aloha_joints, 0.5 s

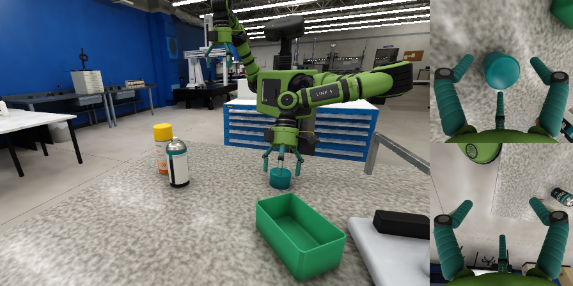R joints 149 -6 -121 57 -24 100 -128, 410 51 357, 0 0 -100, 0 100 0, 102. L joints 12 99 -22 131 67 -76 2, 380 437 33, 27 30 -92, 61 68 40, 102. Torso joints 705. Camera 765 907 350, -32 -89 -34, -94 35 -3
[0.209, 1.736, -0.379, 2.283, 1.164, -1.331, 0.029, 1.00, 2.601, -0.113, -2.106, 0.989, -0.411, 1.750, -2.234, 1.00, 0.705]

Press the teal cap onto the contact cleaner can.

[0.188, 1.712, -0.397, 2.265, 1.113, -1.312, 0.034, 0.61, 2.600, -0.114, -2.107, 0.987, -0.411, 1.751, -2.235, 1.00, 0.706]
